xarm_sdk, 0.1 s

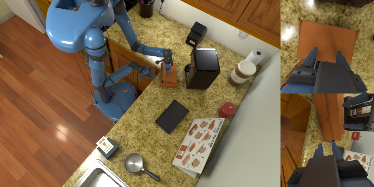R 424 -34 114, 72 12 -68, 68 10 73, 32. L 537 59 126, 14 2 -99, 15 -99 0, 64. Base. Camera 476 -874 1458, -8 44 -90, 97 22 2
right.set_servo_cartesian([424.0, -34.2, 114.3, 133.2, -0.3, 98.9])
right.set_gripper_position(287)
left.set_servo_cartesian([537.0, 58.8, 125.8, -179.8, -8.2, 8.5])
left.set_gripper_position(577)
base.move(0.0, 0.0, 0.0)

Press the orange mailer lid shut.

right.set_servo_cartesian([426.2, -32.6, 113.5, 133.2, -0.1, 98.8])
left.set_servo_cartesian([524.1, 58.8, 100.1, -179.7, -5.8, 8.5])
base.move(0.2, 0.2, 0.0)
